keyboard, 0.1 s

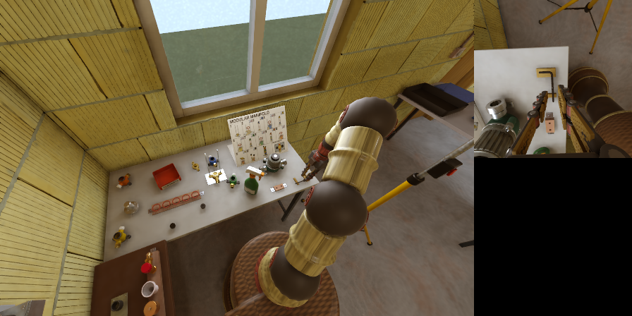R 401 873 543, -15 99 -6, 36 0 -93, 23. Base. Camera 942, 0 79 61, 100 0 0

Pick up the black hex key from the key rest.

> d1 f10 x7
